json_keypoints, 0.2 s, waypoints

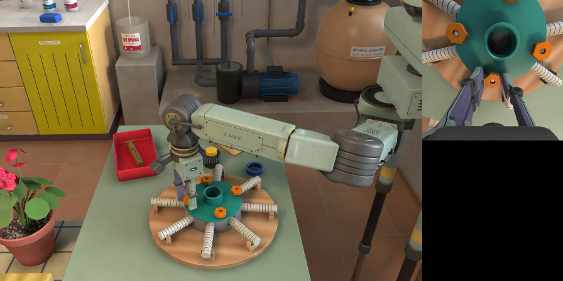R 732 178 89, 0 0 -100, -49 87 0, 34. Base. Camera 626 929 775, 5 -83 -56, -100 -4 -2
{"arm": {"points": [732.2, 178.3, 208.8, 745.5, 154.8, 88.9, 719.2, 201.4, 88.7]}, "base": [0.0, 0.0, 0.000]}

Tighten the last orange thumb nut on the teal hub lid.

{"arm": {"points": [732.3, 178.7, 208.8, 755.0, 164.9, 88.9, 709.7, 192.2, 88.8]}, "base": [-0.2, -0.1, 0.000]}
